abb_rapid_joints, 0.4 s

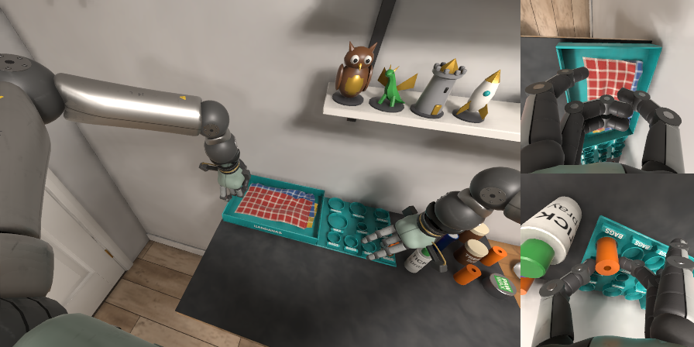R joints 85 51 -95 103 -68 -10 20, 562 -237 64, 20 13 -97, -50 87 1, 27, tips 0 -23 145, 23 86 142, 0 22 147, -23 78 145. L joints 110 44 -122 109 -61 -9 -28, 578 241 116, 31 0 -95, 95 -1 31, 0, tips 0 22 137, 23 -32 146, 0 20 110, -23 20 110. Torso joints 790. Base. Camera 134 25 651, 69 22 -69, 31 -95 0
T_ROB_R: MoveAbsJ [84.8,51.1,-95.1,103.2,-68.4,-10.0,20.0], vmax, fine, tool0;
T_ROB_R: g_MoveTo 27.4;
T_ROB_R: Set_thumb [0.0,-23.3,144.9];
T_ROB_R: Set_index [23.0,85.7,142.2];
T_ROB_R: Set_middle [0.0,21.8,146.8];
T_ROB_R: Set_ring [-23.0,78.5,145.0];
T_ROB_L: MoveAbsJ [110.0,44.4,-121.6,109.5,-60.5,-8.5,-27.8], vmax, fine, tool0;
T_ROB_L: g_MoveTo 0.0;
T_ROB_L: Set_thumb [0.0,22.5,136.7];
T_ROB_L: Set_index [23.0,-32.5,146.5];
T_ROB_L: Set_middle [0.0,19.9,110.0];
T_ROB_L: Set_ring [-23.0,20.0,109.9];
Set_torso [789.9];
Set_base [0.0,0.0,0.0];

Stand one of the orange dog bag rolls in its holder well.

T_ROB_R: MoveAbsJ [84.8,51.2,-95.1,103.3,-68.3,-10.0,20.0], vmax, fine, tool0;
T_ROB_R: g_MoveTo 30.8;
T_ROB_R: Set_thumb [0.0,-25.2,144.9];
T_ROB_R: Set_index [23.0,85.5,142.5];
T_ROB_R: Set_middle [0.0,24.1,146.9];
T_ROB_R: Set_ring [-23.0,78.4,145.1];
T_ROB_L: Set_thumb [0.0,23.4,137.3];
T_ROB_L: Set_index [23.0,-33.1,146.5];
T_ROB_L: Set_middle [0.0,19.6,110.1];
T_ROB_L: Set_ring [-23.0,19.8,110.8];
Set_base [0.1,0.0,0.0];
